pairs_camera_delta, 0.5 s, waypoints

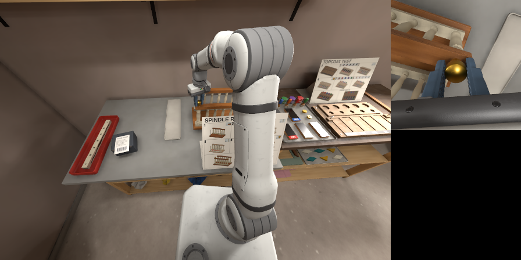R 19 -153 739, 0 62 78, -89 35 -28, 26. Base. Camera 707, 0 -62 -79

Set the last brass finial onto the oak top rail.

position x=+0 y=+0 z=+1 rotation rx=+0.0 ry=-25.5 rz=-32.4 grip=+15 | base forward=+0 left=+0 turn_left=+0.0
